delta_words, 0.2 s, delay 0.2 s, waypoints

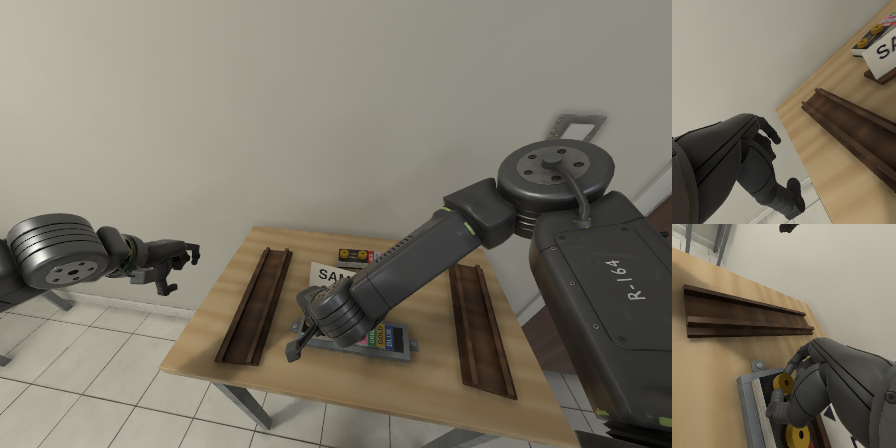R -52 466 237, 0 100 0, -53 0 85, 11, tips 15 22 91, 15 55 91, 6 37 56, -8 35 50, -18 34 46. L -305 373 284, 0 100 1, -14 1 -99, 33, tips 13 -8 91, 13 -70 93, 6 -37 62, -9 -34 56, -18 -32 49. Base. Camera 507, 0 64 77, 100 0 0

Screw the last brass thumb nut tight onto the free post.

R right 0 cw 15 tipright 1 close 3t500501499i501497499m500500500r500500500l500500500 L right 0 tipaway 0 open 1t500500500i500500500m500500500r500500500l501500499 B500500500
